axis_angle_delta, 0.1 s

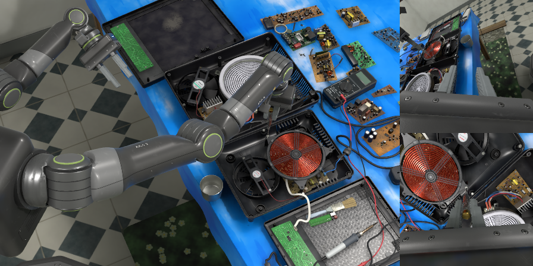R 635 -530 167, 0 1 -100, -7 100 1, 14. L 576 -108 223, -38 -80 -46, -60 59 -54, 35. Camera -436 -741 1699, 51 20 -83, 34 -94 -2

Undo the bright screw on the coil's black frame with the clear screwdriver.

right position: 0.0 0.0 -0.6; rotation: -0.01 0.03 -1.00 10.4; gripper: 0.0
left position: 0.0 0.0 0.0
